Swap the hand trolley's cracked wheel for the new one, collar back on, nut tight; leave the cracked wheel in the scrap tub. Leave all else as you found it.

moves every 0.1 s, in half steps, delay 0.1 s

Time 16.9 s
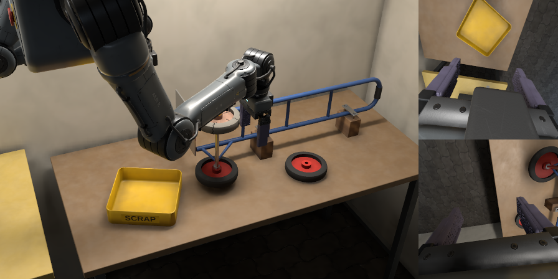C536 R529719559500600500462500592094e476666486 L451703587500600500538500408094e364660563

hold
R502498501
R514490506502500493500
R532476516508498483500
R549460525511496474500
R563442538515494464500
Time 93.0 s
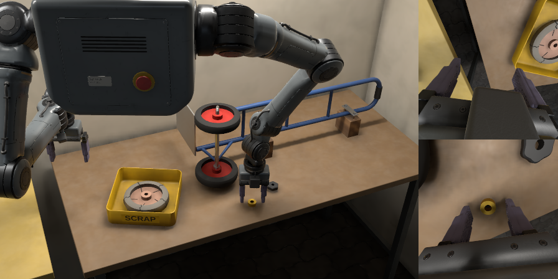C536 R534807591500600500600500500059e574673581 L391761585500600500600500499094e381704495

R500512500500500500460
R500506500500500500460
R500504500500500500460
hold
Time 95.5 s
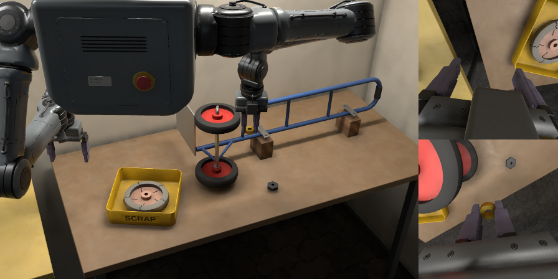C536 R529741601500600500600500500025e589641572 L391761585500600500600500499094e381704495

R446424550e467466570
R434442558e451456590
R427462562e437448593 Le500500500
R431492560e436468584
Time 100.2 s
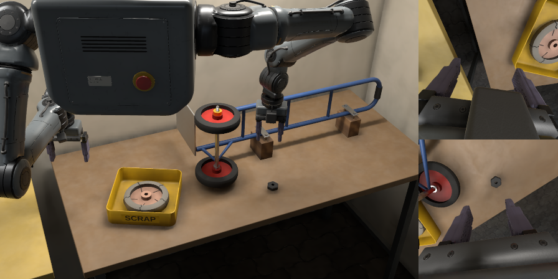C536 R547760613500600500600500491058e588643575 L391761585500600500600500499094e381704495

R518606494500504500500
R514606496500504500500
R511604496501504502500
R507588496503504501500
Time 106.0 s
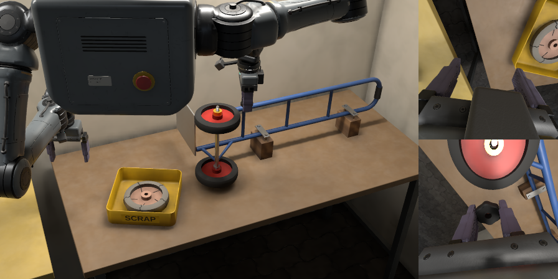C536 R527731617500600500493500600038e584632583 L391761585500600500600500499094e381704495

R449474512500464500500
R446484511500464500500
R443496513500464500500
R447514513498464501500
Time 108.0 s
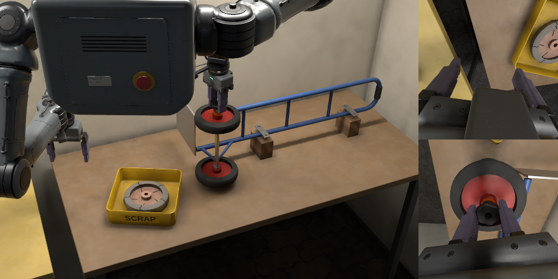C536 R505737622500600500440500580038e567633604 L391761585500600500600500499094e381704495

R500500500500516500500
R498502501500536500500
R498502501500568500500
R498502501500594500500
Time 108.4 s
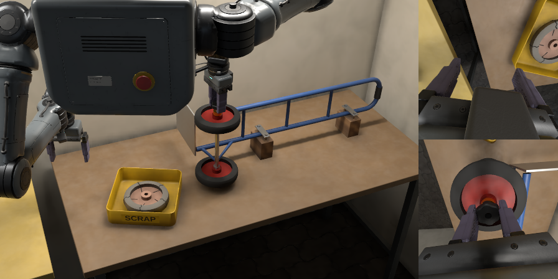C536 R505737622500600500451500587038e567633604 L391761585500600500600500499094e381704495

R500502500500606500500e501512497
R500502500500608500500
R500502500500608500500
R500502500500608500500
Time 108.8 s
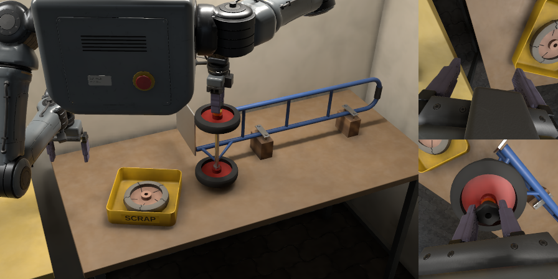C536 R505737622500600500535500594038e568636603 L391761585500600500600500499094e381704495

R500502500500608500500e502506499
R498500501500608500500
R498500501500608500500
R498500501500608500500
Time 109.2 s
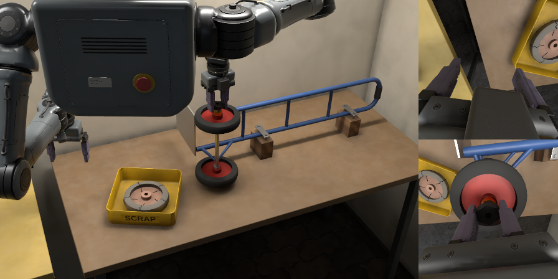C536 R505737622500600500593500537038e569638602 L391761585500600500600500499094e381705495

R499500498500608500500
R497500499500608500500e499510498
R497500499498606501500e498488504
R497500499498608501500
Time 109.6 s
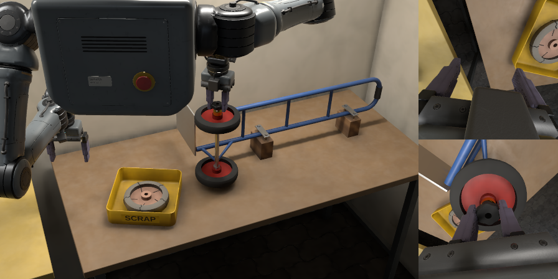C536 R505737622500600500590500457038e569641601 L391761585500600500600500499094e381704495

R497500499500608500500e500504500
R497500499500608500500
R497500499500608500500e502504499
R497500499501608502500e499486503
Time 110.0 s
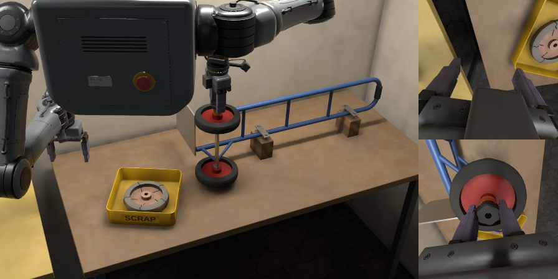C536 R505737622500600500529500404038e569641601 L391761585500600500600500499094e381704495

R498500501500608500500
R498500501500608500500
R498500501501608502500e506506494
R498500501501608502500e498492501
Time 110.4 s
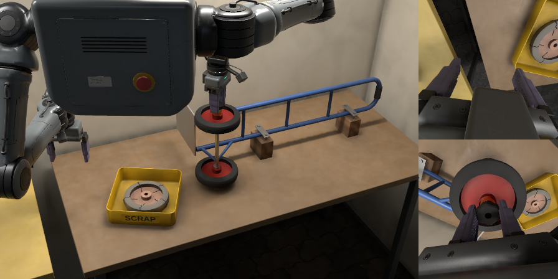C536 R505737622500600500449500414038e569641601 L391761585500600500600500499094e381704495

R498500501500608500500e498490504
R498500501500602500500
R498498501500570500500
R498496501500534500511
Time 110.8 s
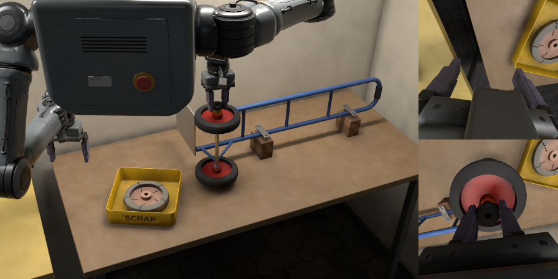C536 R505737622500600500404500473038e569640601 L391761585500600500600500499094e381704495

R498496501500512500500
hold
hold
hold
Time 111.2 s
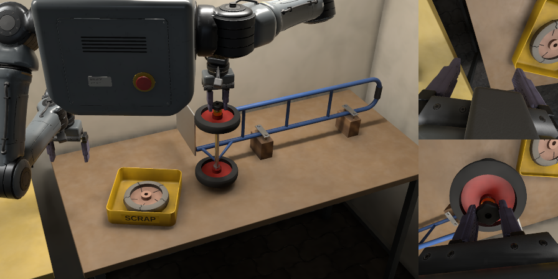C536 R505737622500600500401500483038e569641601 L391761585500600500600500499094e381704495

R500500500500500500500
R502500499500498500500
R502500499500484500500
R500500500500464500500e499490503
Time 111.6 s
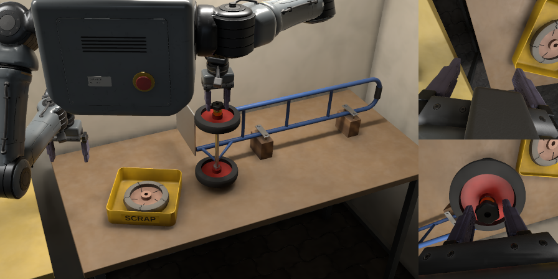C536 R505737622500600500402500480049e569641601 L391761585500600500600500499094e381704495

R500500500500432500500
R500500500500404500500
R500500500500394500500e498488504
R500500500500392500500
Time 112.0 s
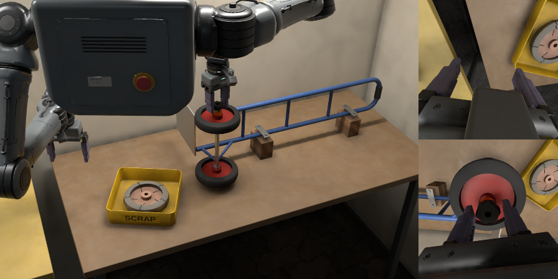C536 R505737622500600500429500430049e569639602 L391761585500600500600500499094e381704495

R500500500500392500500
R500502500500392500500e498488504
R500500500500390500500
R500498500500390500500e496484505
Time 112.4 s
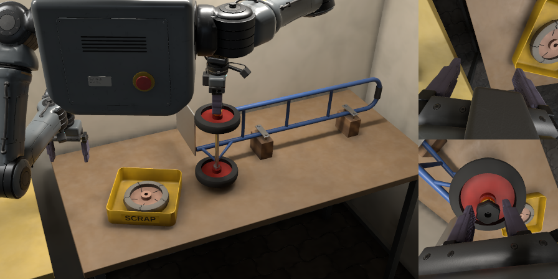C536 R505737622500600500504500400049e568636603 L391761585500600500600500499094e381704495

R500500500500392500500
R500500500500392500500e496484505
R500500500500392500500
R500500500500390500500
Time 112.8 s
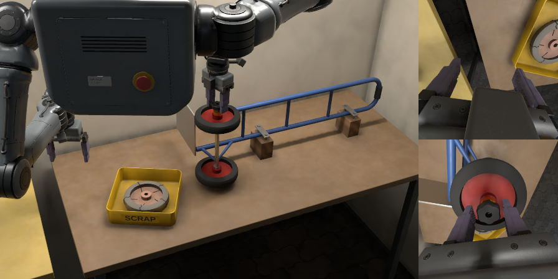C536 R505737622500600500577500436049e567633604 L391761585500600500600500499094e381704495

R500500500500392500500e494484506
R500500500500392500500 Le500500500
R500500500501392502500e495482503
R501500497500392500500
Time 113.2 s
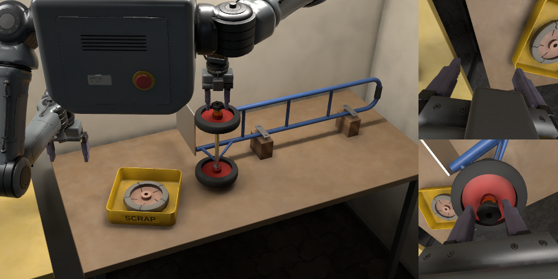C536 R505737622500600500599500514049e565630605 L391761585500600500600500499094e381703495

R500498500500390500500
R500500500500390500500e505506497
R500500500500392500500
R500502500500392500500
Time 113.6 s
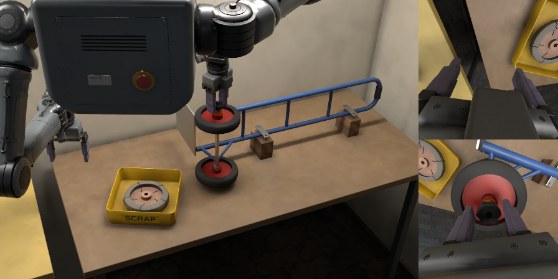C536 R505737622500600500556500583049e565628605 L391761585500600500600500499094e381703495

R499500503500392500500e498498501
R500498500500392500500e501506497
R501500497500392500500 Le500504500
R502500499500398500481
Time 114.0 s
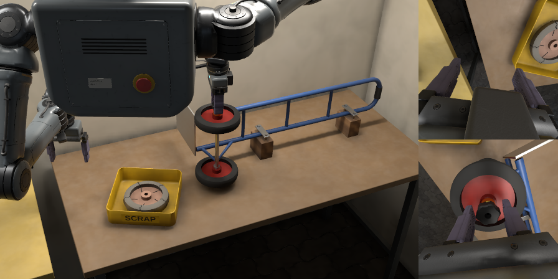C536 R505737622500600500486500599049e565629605 L391761585500600500600500499094e381705495

R499500503500430500500
R500502500499464498500
R500498500500486500500
hold
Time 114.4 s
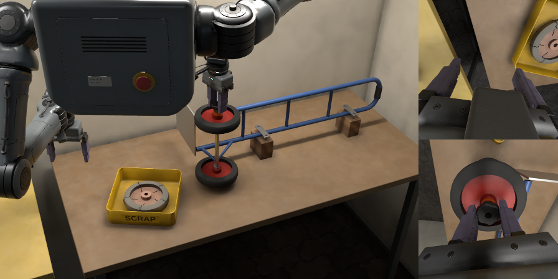C536 R505737622500600500436500577038e564626606 L391761585500600500600500499094e381704495

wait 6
R499498503
hold
hold
R499498503500516500500
R499498503500538500500
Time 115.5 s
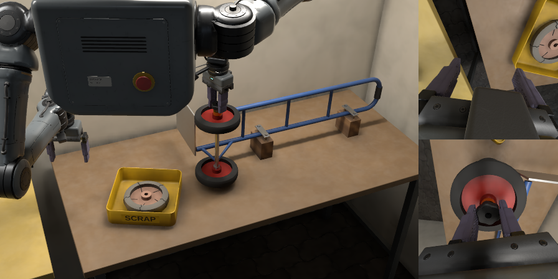C536 R505737622500600500437500578038e564626606 L391761585500600500600500499094e381704495

R499498503500568500500
R499498503500596500500
R499498503500606500500
R501498502500608500500
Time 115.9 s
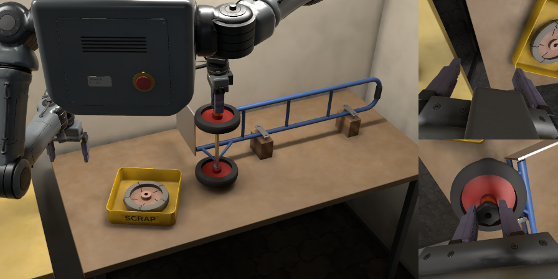C536 R505737622500600500480500598038e565629605 L391761585500600500600500499094e381704495

R501498502500608500500
R501498502500608500500e505510497
R500498500500608500500
R500498500500608500500
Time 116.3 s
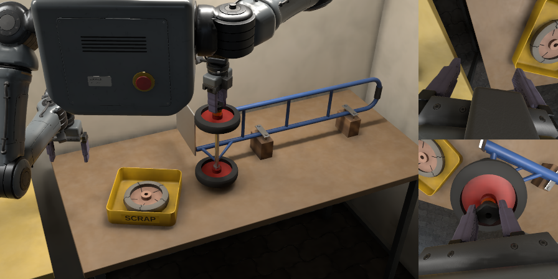C536 R505737622500600500567500575038e567633604 L391761585500600500600500499094e381704495

R500498500500608500500e502512496
R500498500500608500500
R500498500500608500500
R498498501500610500500e505506497
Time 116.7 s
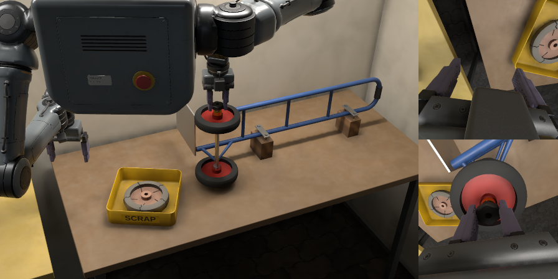C536 R505737622500600500600500501038e568636603 L391761585500600500600500499094e381703495

R498498501500608500500
R498498501500608500500
R498498501500608500500
R498498501500608500500e501510497
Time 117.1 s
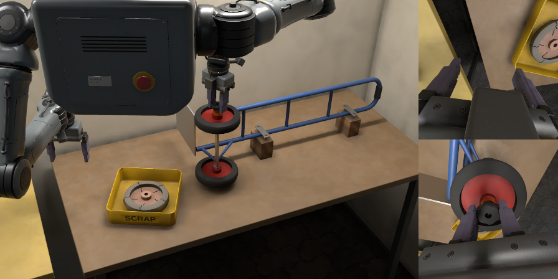C536 R505737622500600500568500427038e569638602 L391761585500600500600500499094e381704495

R498498501500608500500
R498496501500608500500
R497496502500608500500e497502502
R497496502500608500500e495484508
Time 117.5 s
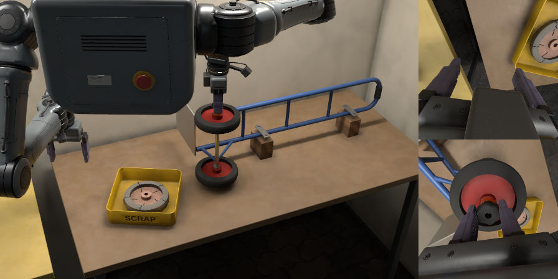C536 R505737622500600500492500400038e569641601 L391761585500600500600500499094e381703495

R497496502500608500500
R497496502500608500500e502504499
R497496502500610500500
R498496504500602500500e500502500
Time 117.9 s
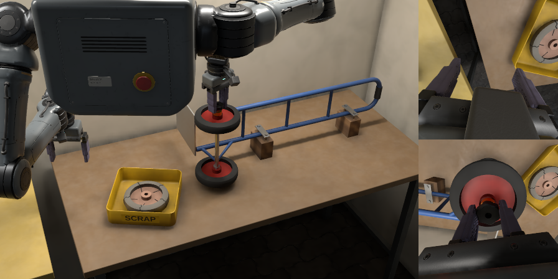C536 R505737622500600500421500439038e569641601 L391761585500600500600500499094e381704495

R498496504500570500500
R498498504500534500510
R498498504500514500500
hold
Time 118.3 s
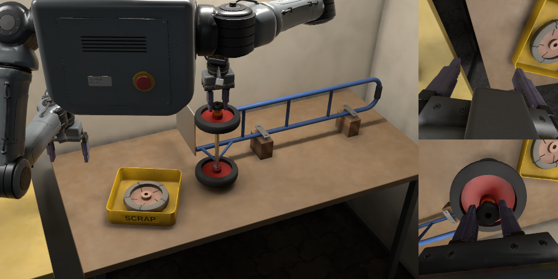C536 R505737622500600500402500479038e569642601 L391761585500600500600500499094e381704495

hold
hold
hold
R502500499500496500500
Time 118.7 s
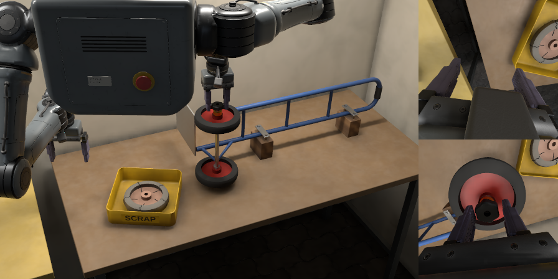C536 R505737623500600500402500480048e569642601 L391761585500600500600500499094e381704495

R502500499500482500500
R500500500500464500500
R500500500500434500500
R500500500500406500500
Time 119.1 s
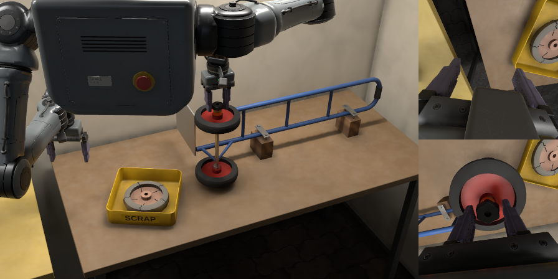C536 R505737622500600500408500460048e569641601 L391761585500600500600500499094e381704495

R500500500500392500500e496488505
R500500500500390500500
R500500500500392500500
R499498498500392500500e494486506
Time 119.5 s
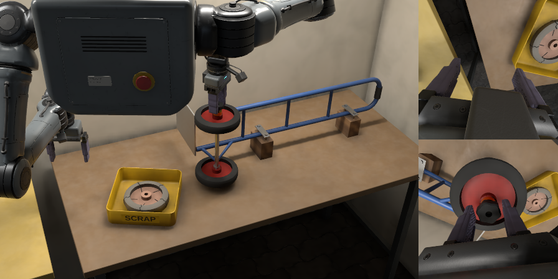C536 R505737622500600500456500410048e569639602 L391761585500600500600500499094e381704495

R499500498500392500500
R500500500500392500500
R500500500500390500500e496484505
R500500500500390500500
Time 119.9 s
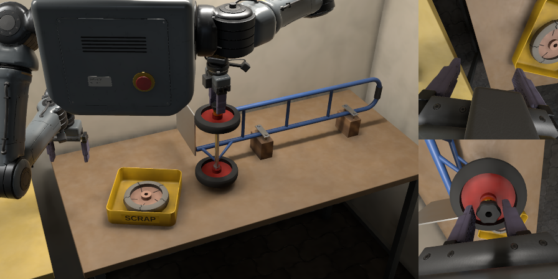C536 R505737622500600500547500412048e568637603 L391761585500600500600500499094e381704495

R501500502500392500500
R500500500500392500500e498486504
R500498500500390500500
R500500500500392500500
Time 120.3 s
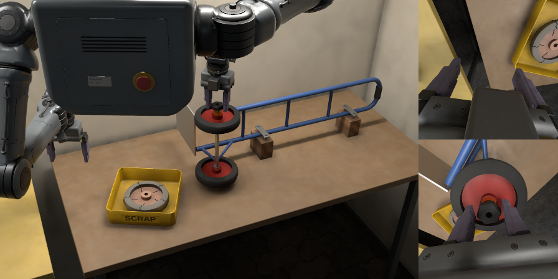C536 R505737622500600500594500465048e567634604 L391761585500600500600500499094e381704495

R500500500500392500500e494486506
R500500500500392500500
R500500500500392500500
R502500499500390500500e491484505
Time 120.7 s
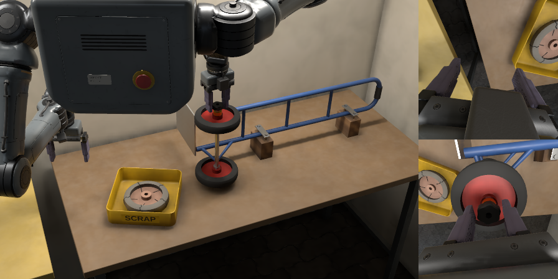C536 R505737622500600500583500555048e566631605 L391761585500600500600500499094e381703495

R500498500500390500500
R500500500500392500500e500496500
R500500500498392501500
R500500500498392501500
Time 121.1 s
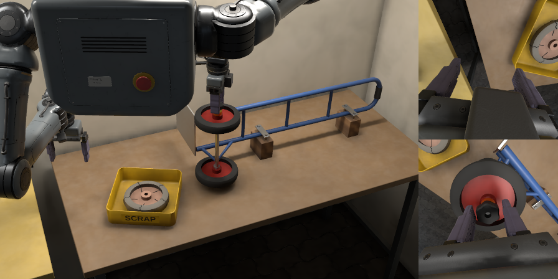C536 R505737622500600500524500597048e565628605 L391761585500600500600500499094e381704495

R500500500500392500500
R500500500500398500482
R500500500500430500500
R500500500500464500500
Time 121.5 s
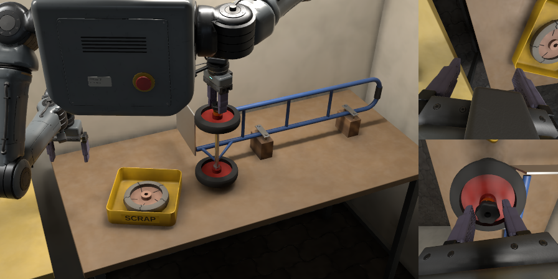C536 R505737622500600500446500584048e564626606 L391761585500600500600500499094e381704495

hold
hold
hold
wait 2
R498500501500516500500
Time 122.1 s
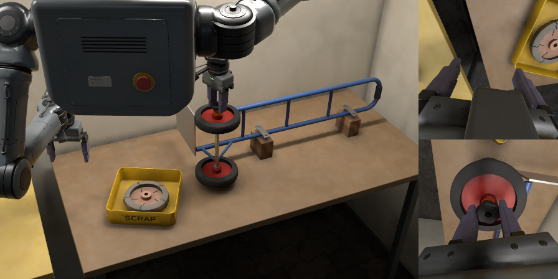C536 R505737622500600500434500575038e563626606 L391761585500600500600500499094e381704495

R498500501500538500500
R498500501501568502500
R498500501501594502500
R498500501500606500500
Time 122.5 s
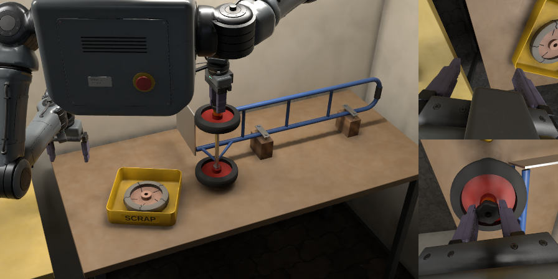C536 R505737622500600500458500591038e564627606 L391761585500600500600500499094e381704495

R498500501500610500500e505512497 Le500498500
R498500501500610500500
R498500501500610500500
R498500501500608500500
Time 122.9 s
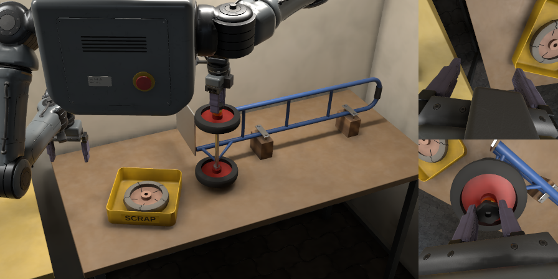C536 R505737622500600500548500588038e566631605 L391761585500600500600500499094e381704495

R498500501500608500500e505510497
R498500501500608500500
R498500501500610500500
R499500503500610500500
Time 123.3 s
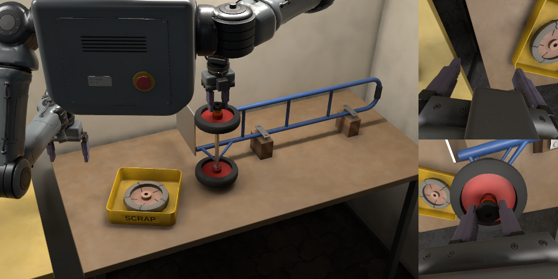C536 R505737622500600500597500524038e567634603 L391761585500600500600500499094e381704495

R499500503500608500500e503506498
R499500503500608500500
R499500503500608500500
R498500501500610500500
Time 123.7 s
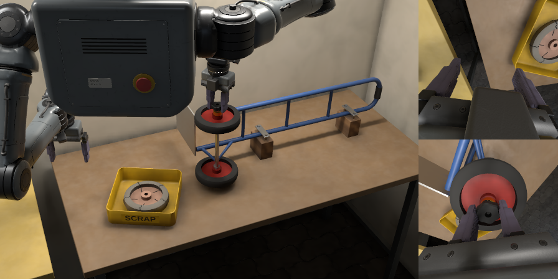C536 R505737622500600500583500444038e568636602 L391761585500600500600500499094e381705495

R498500501500610500500
R499500503500608500500e499510498
R499500503500608500500
R498500501500610500500
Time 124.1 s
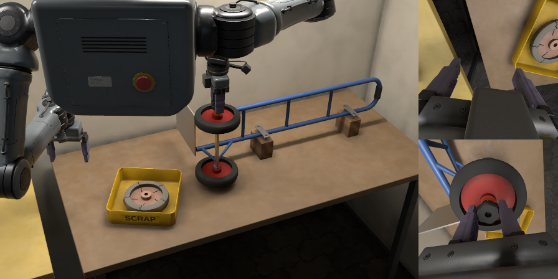C536 R505737622500600500514500401038e569640601 L391761585500600500600500499094e381704495

R498498501500610500500e500504500
R498498501498608501500e494486506
R498498501498608501500
R498498501500608500500e500502500
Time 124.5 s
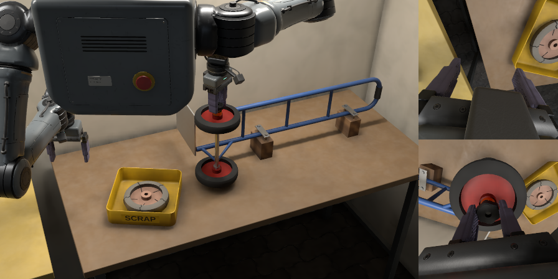C536 R505737622500600500444500417038e569640601 L391761585500600500600500499094e381704495

R498498501500602500500
R498500501498570501500
R498500501500536500510
R498500501500514500500
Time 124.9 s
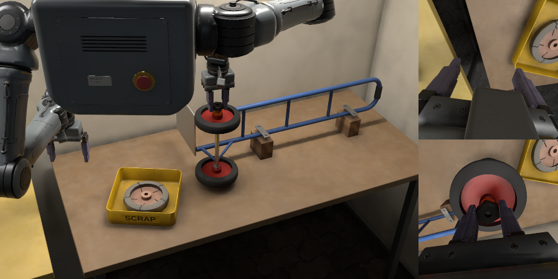C536 R505737622501600500403500476038e569641601 L391761585500600500600500499094e381704495

hold
hold
R502500499500496500500
R502500499500484500500
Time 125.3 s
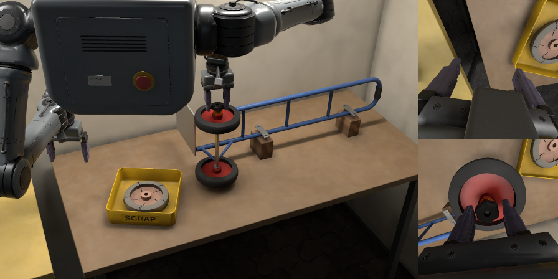C536 R505737622500600500402500479048e569642601 L391761585500600500600500499094e381704495

R500500500500464500500
R500500500500432500500e499490503
R500500500500404500500
R500500500500394500500e496488505
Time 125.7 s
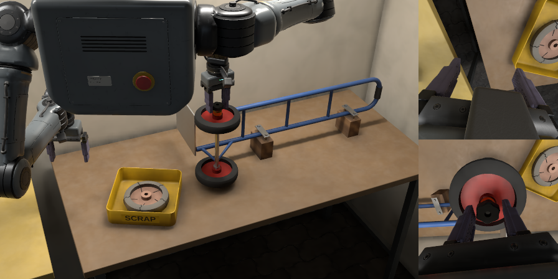C536 R505737622500600500418500443048e569641601 L391761585500600500600500499094e381704495

R500500500500392500500
R500498500500392500500e498486504
R500500500500390500500
R500500500500390500500
